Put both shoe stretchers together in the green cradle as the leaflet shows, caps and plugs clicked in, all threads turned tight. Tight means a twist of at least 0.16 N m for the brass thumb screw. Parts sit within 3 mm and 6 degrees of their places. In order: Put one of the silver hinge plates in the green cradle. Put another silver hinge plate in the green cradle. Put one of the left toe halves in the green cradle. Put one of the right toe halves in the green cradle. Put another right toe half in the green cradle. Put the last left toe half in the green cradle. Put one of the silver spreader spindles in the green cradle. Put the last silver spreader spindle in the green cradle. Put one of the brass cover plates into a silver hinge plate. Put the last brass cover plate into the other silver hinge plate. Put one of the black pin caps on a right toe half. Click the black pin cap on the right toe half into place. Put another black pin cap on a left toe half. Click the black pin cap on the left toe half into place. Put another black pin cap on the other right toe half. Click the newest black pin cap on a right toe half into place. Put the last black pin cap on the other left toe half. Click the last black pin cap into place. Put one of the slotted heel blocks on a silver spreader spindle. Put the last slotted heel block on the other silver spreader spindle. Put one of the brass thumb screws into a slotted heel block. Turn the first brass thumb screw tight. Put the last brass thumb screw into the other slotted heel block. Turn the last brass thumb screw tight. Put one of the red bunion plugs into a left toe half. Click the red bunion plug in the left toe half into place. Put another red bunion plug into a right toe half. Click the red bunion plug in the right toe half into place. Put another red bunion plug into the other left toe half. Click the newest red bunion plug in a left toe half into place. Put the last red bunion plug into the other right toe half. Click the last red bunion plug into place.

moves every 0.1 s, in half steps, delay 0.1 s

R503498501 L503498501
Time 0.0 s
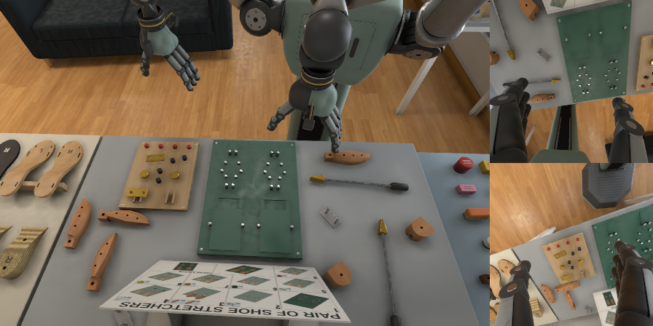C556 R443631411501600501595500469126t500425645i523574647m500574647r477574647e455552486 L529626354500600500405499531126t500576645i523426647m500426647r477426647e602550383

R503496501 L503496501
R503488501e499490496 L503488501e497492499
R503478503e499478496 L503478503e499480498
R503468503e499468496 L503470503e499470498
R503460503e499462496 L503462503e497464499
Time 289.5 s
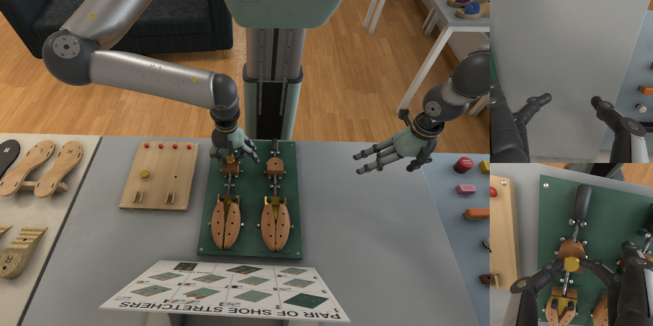C556 R483682377500600501600500505021t500480644i523582644m500519645r477579645e416583365 L596663352499600500600501497062t500541645i523398629m500461646r477398629e653557386

R498498500500532500500
hold
hold
hold
R496500502498518500500
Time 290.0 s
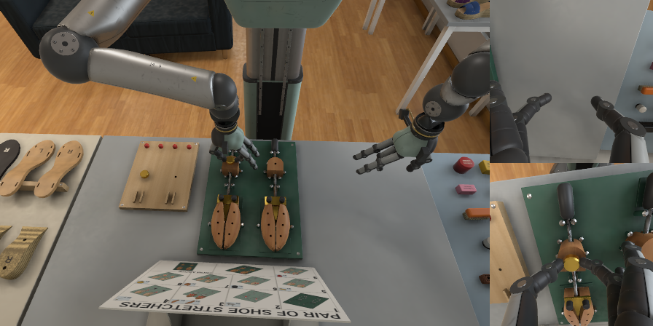C556 R483682376501600501600500491021t500480644i523582644m500519645r477579645e416582364 L596663352499600500600501497062t500541645i523398629m500461646r477398629e653557386

R496500502500532500500e502498500
R498500502500522500500
hold
hold
R496498502500504500500
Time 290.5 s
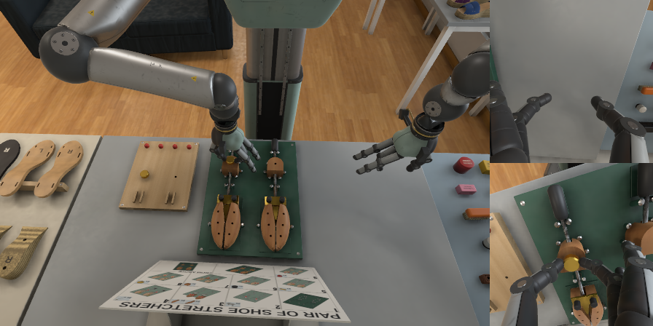C556 R483682376501600501597500477021t500480644i523582644m500519645r477579645e416581364 L596663352499600500600501497062t500541645i523398629m500461646r477398629e653557386

R496498502500508500500
hold
R498500502500506502500
hold
R498498502500502500500
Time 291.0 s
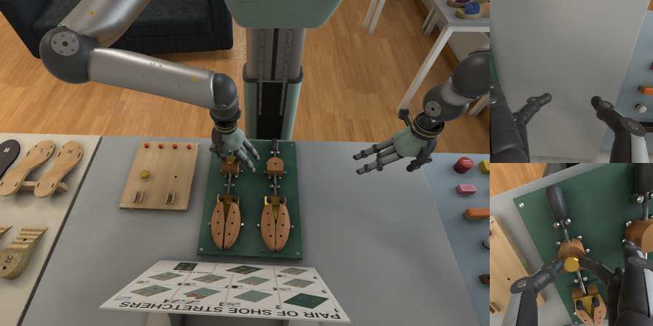C556 R483682376500600501596500473021t500480644i523582644m500519645r477579645e417582364 L596663352499600500600501497062t500541645i523398629m500461646r477398629e653557386

R496498502500490500500
R496498502500480500500
R498498502500480500500
R498498502500482500500
R498498502498488500500
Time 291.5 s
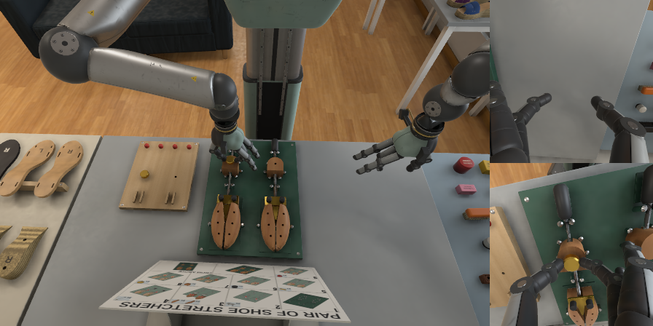C556 R483682376500600502599500488021t500480644i523582644m500519645r477579645e416581364 L596663352499600500600501497062t500541645i523398629m500461646r477398629e653557386

hold
hold
Rt500519492i500499500m500472487
Rt500507498m500490497
Rt500499500i500501500m500500501
Ri500501500m500500499
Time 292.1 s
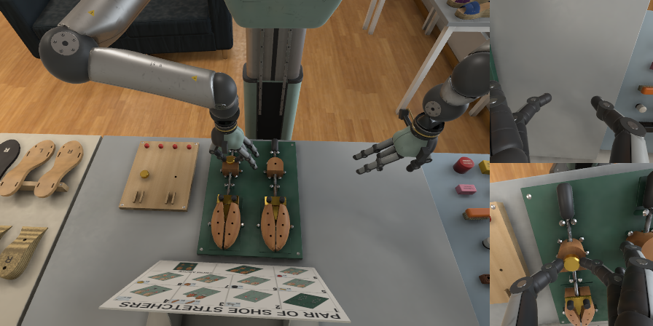C556 R483682376500600501600500490023t500479644i523582644m500520646r477579645e417581364 L596663352499600500600501497062t500541645i523398629m500461646r477398629e653557386

Rt500499500m500500499
Rm500500499
Rt500497500m500502500
Rt500496500m500502500
Rm500502500
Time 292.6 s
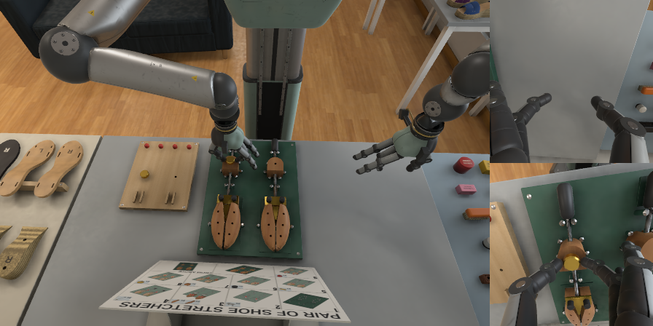C556 R483682376500600501600500490029t500476644i523582644m500523646r477579645e417581364 L596663352499600500600501497062t500541645i523398629m500461646r477398629e653557386

Ri500507495m500502500r500509495
R498498502t500498500i500514491m500502500r500514492
R498484502t500497500i500516489m500503501r500517489
R494468501500496500500i500512491m500503501r500513491
R476454499500478500500i500508494r500511492
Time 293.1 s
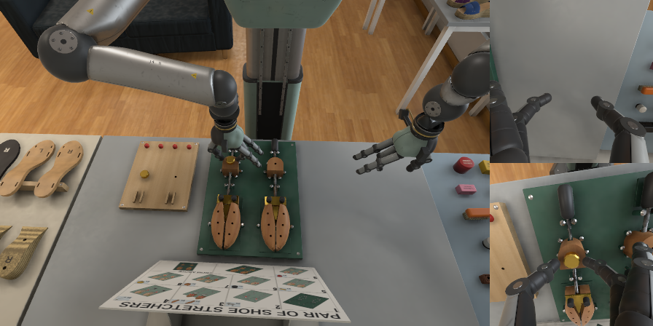C556 R482678376500600501600500491036t500472645i523597634m500526646r477595635e416579364 L596663352499600500600501497062t500541645i523398629m500461646r477398629e653557386

R454452500500454500500i500505496r500507494
R429470497500432500500
R413490495500418500500i500501499r500502498
R408498493500414500500e420474570
R408500493500412500500e426470574
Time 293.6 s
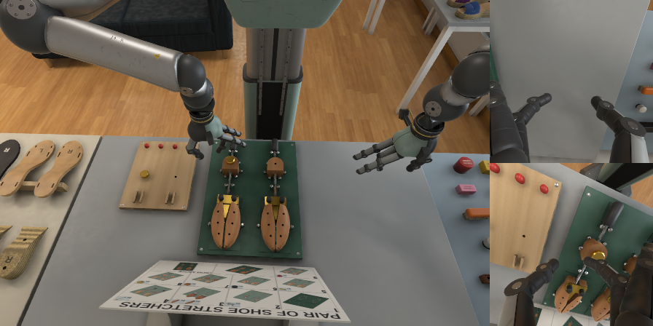C556 R464672375501600501585499553038t500471645i523601631m500527647r477602629e397570377 L596663353499600500600501497062t500541645i523398629m500461646r477398629e653557386

R410500493500412500500i500503498
R413500495500412500500
R413500495498412502500i500502498
R411498495498412502500
R412498493500412500500
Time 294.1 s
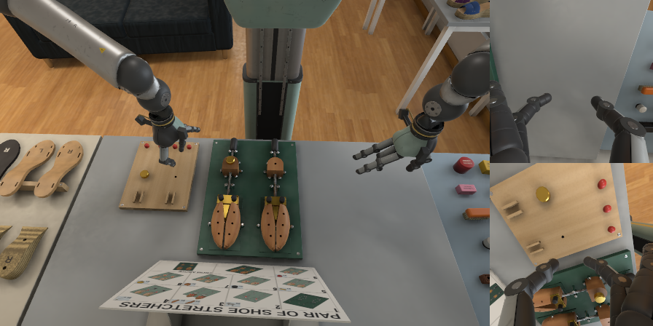C556 R440672373501600500518499598038t500471645i523603629m500527647r477602629e381565400 L596663352499600500600501497062t500541645i523398629m500461646r477398629e653557386

R410500493500412500500
R415506494498414500500
R413518495498412500500
R429534497500428502500
R453552498500452502500
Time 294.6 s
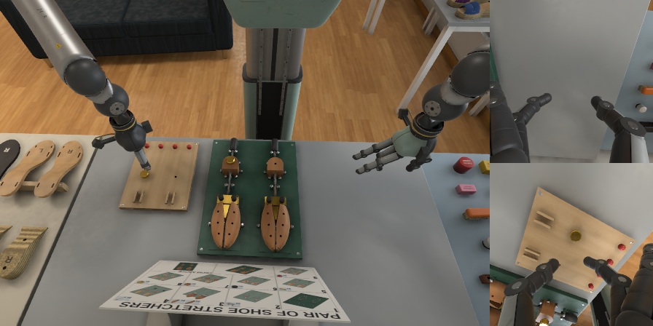C556 R417676371502600501444500583038t500471645i523602629m500527647r477602629e375564417 L595663353499600500600501497062t500541645i523398629m500461646r477398629e653557386

R476554499500472500500
R492540499498488500500
R498524502
hold
hold
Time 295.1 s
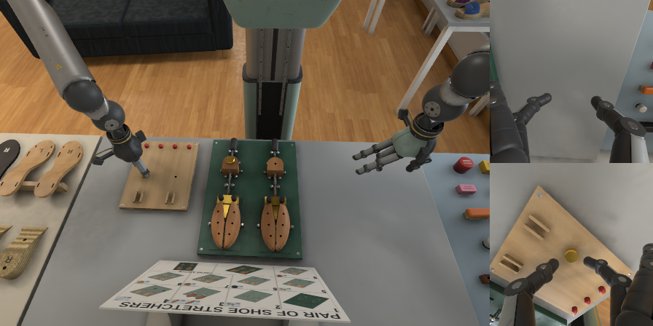C556 R413686370501600500433501574038t500471645i523602629m500527647r477602629e376567415 L595663352499600500600501497062t500541645i523398629m500461646r477398629e653557386

hold
hold
hold
hold
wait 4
R502500502
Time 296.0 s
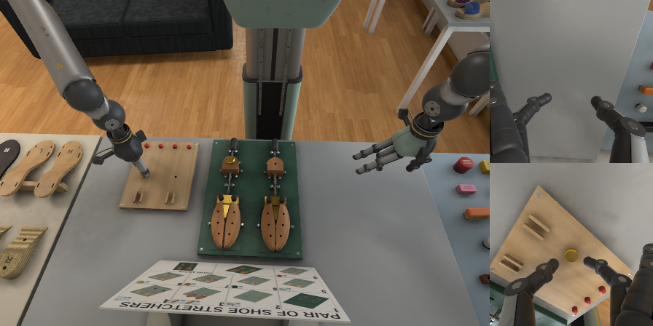C556 R413686370501600500433501574038t500471645i523602629m500527647r477602629e376567415 L595663352499600500600501497062t500541645i523398629m500461646r477398629e653557386

R504498501
R502498502
hold
hold
R502508502
R502520504
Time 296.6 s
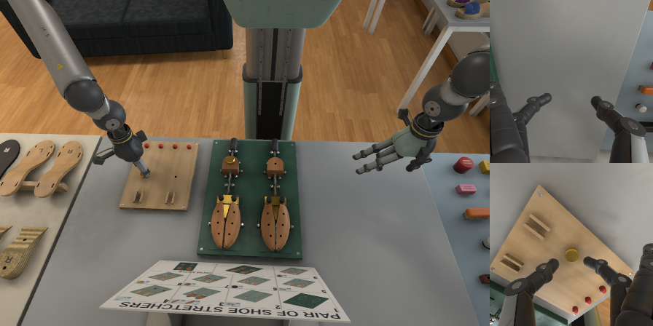C556 R414686370501600500433501574038t500471645i523602629m500527647r477602629e376567415 L595663352499600500600501497062t500541645i523398629m500461646r477398629e653557386

R500526504
R502526502
R500522502
R500518502
hold
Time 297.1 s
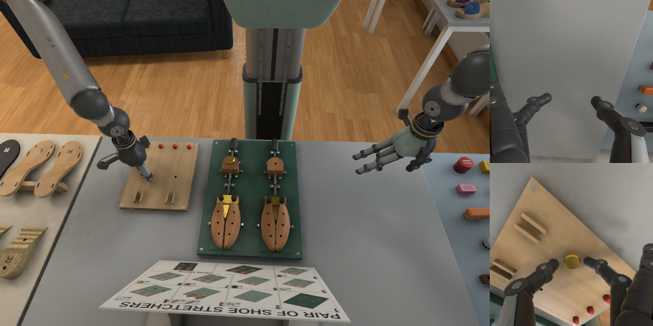C556 R414693371501600500433501574038t500471645i523602629m500527647r477602629e377570411 L595663352499600500600501497062t500541645i523398629m500461646r477398629e653557386

hold
R500502502500498500500
hold
R500502502500500500500
Rm500501501
